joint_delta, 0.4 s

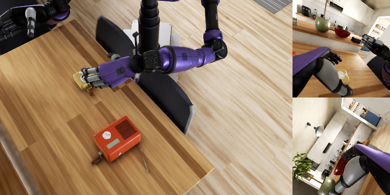R joints 27 42 -1 143 -22 -84 138, 741 -599 383, 99 2 13, 2 -100 1, 168, tips 26 -18 216, 37 182 218, 7 183 219, -22 184 213, -49 181 180. L joints 77 12 -53 83 94 -62 33, 740 -199 195, -55 -61 -57, -74 67 -1, 143, tips 27 2 218, 37 -166 219, 7 -166 219, -22 -167 213, -48 -168 186. Torso joints 247. Camera 1614 157 1330, -52 -6 -85, -12 99 0

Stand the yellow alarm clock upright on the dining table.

R500501501500502502500500 L564466390448497546481499r500500500
